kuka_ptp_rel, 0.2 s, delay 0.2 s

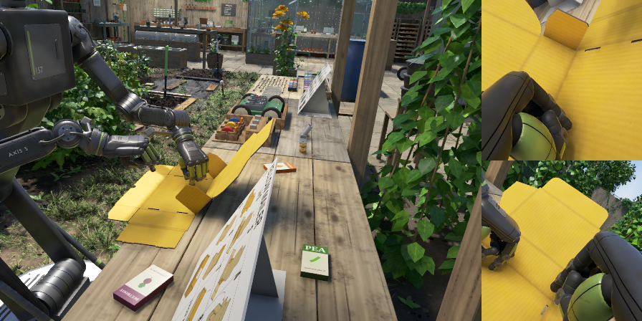R joints -2 38 -21 127 13 -40 30, 447 -147 121, 45 27 -85, 82 25 52, 0, tips 21 44 80, 18 47 124, 6 43 74, -10 40 66, -23 39 60. L joints 32 14 -45 83 41 -51 -12, 523 -15 15, 11 -14 -98, -63 75 -18, 0, tips 21 -44 80, 17 -49 124, 7 -44 74, -10 -40 66, -23 -39 60. Torso joints 443. Base. Camera 763 -1017 514, -8 93 -37, 99 11 5

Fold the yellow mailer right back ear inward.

R: PTP_REL {A1 -9.49, A2 -3.89, A3 2.58, A4 0.16, A5 -6.73, A6 13.20, A7 -2.19}
L: PTP_REL {A1 -0.05, A2 0.06, A3 0.00, A4 -0.20, A5 0.16, A6 0.21, A7 -0.23}
L: GRIP(0.4)
L: SET_index({index_x 1.0, index_y 3.3, index_z -1.0})
